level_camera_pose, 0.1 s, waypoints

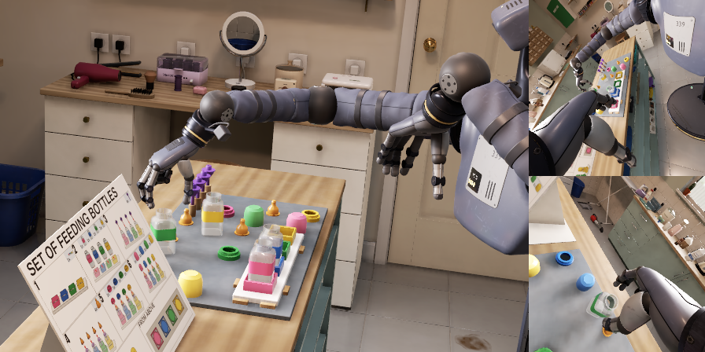R -158 652 1756, 1 100 1, -94 1 -35, 62, tips 15 8 124, 24 85 126, 6 85 125, -10 40 66, -21 39 59. L 285 442 1362, 0 100 0, 36 0 -93, 96, tips 15 12 123, 21 -106 124, 4 -106 125, -13 -107 122, -28 -104 102. Camera 784, 2 32 95, 100 -7 0
R461663689501600501406501465062t500500500i500500500m500500500r500500500l500500500 L571610590500600500536500407096t500500500i500500500m500500500r500500500l500500500

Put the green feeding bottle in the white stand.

R459663690500600500407500464064l501499499 L571610590500600500537500407096
